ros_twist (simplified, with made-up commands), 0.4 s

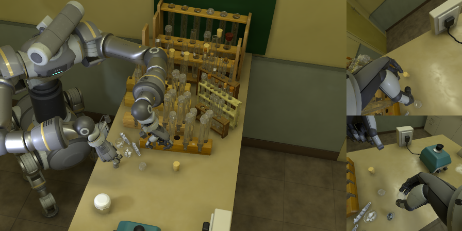R 690 44 156, -30 49 -82, 94 0 -34, 19, tips 13 23 104, 20 54 106, 5 55 105, -8 35 50, -18 34 46. L 784 171 194, -6 -22 -97, -42 -88 22, 25, tips 13 -13 91, 13 -66 91, 5 -36 62, -8 -34 56, -18 -32 50. Camera 1750 -446 1501, -58 41 -70, 55 83 3

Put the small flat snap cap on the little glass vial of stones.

right_twist: {linear: {x: -0.045, y: 0.015, z: -0.047}, angular: {x: -0.67, y: 0.01, z: 0.02}}
right_gripper: {position: 0.004}
right_thumb: {thumb_x: -0.003, thumb_y: 0.000, thumb_z: 0.000}
right_index: {index_x: 0.000, index_y: 0.000, index_z: 0.000}
right_middle: {middle_x: 0.000, middle_y: 0.000, middle_z: 0.000}
right_ring: {ring_x: 0.000, ring_y: 0.000, ring_z: 0.000}
right_little: {little_x: 0.000, little_y: 0.000, little_z: 0.000}
left_twist: {linear: {x: 0.011, y: 0.029, z: -0.007}, angular: {x: 0.43, y: -0.12, z: -0.23}}
left_gripper: {position: 0.025}
left_thumb: {thumb_x: 0.000, thumb_y: 0.000, thumb_z: 0.000}
left_index: {index_x: 0.000, index_y: 0.000, index_z: 0.000}
left_middle: {middle_x: 0.000, middle_y: 0.000, middle_z: 0.000}
left_ring: {ring_x: 0.000, ring_y: 0.000, ring_z: 0.000}
left_little: {little_x: 0.000, little_y: 0.000, little_z: 0.000}
